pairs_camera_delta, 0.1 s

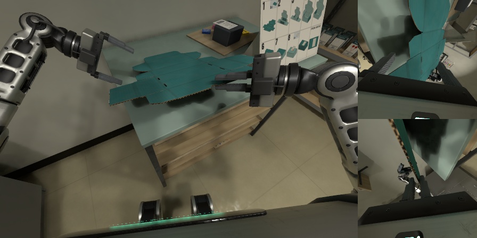R 109 -97 361, -87 -10 48, 18 85 50, 14. L -184 -174 459, 83 24 51, 52 -68 -51, 110. Base. Head -6 54. Camera 388, 0 -59 -81

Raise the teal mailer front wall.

R: position x=+0 y=-4 z=-4 rotation rx=+0.1 ry=-0.1 rz=+0.0 grip=-1 | L: position x=+0 y=+0 z=+0 | base forward=+0 left=+0 turn_left=+0.0
